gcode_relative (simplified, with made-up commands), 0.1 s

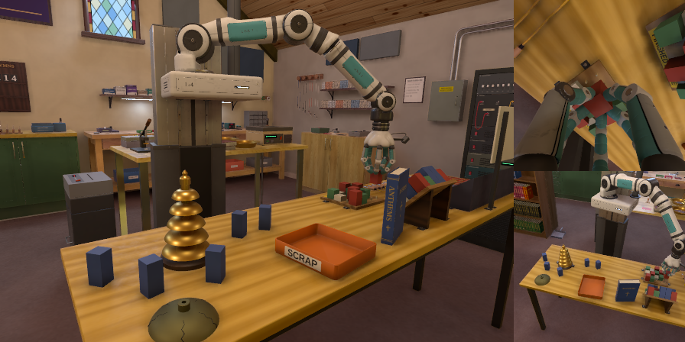R 337 616 842, 0 -1 -100, 21 -98 1, 26, tips 0 -24 147, 21 -7 146, 10 17 145, -9 18 145, -21 -6 147. Camera 1189 -279 1055, -89 41 -19, 42 91 2

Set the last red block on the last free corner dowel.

G91 G1 X-0.2 Y2.7 Z-6.6 A0.0 B0.0 C0.0 S11.0
M100 (thumb) 0.0 2.9 -3.0
M100 (index) -3.0 1.0 -4.0
M100 (middle) -1.9 -3.0 -2.9
M100 (ring) 2.0 -2.0 -3.0
M100 (little) 3.0 0.9 -4.0
